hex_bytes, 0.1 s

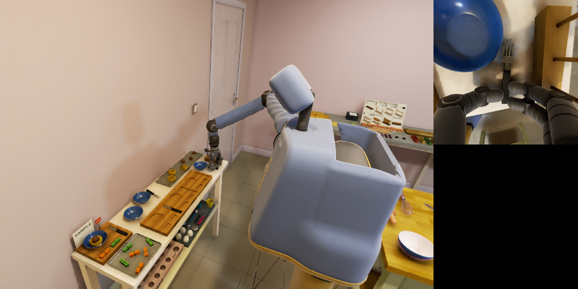R 35 983 1524, 8 99 12, 54 -14 83, 7, tips 0 -15 158, 15 14 160, -15 14 159. Base. Camera 994, 2 46 89, 100 -5 0

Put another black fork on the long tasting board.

7FC7FF6EF800800800F998008008008008008008007F3804800800800
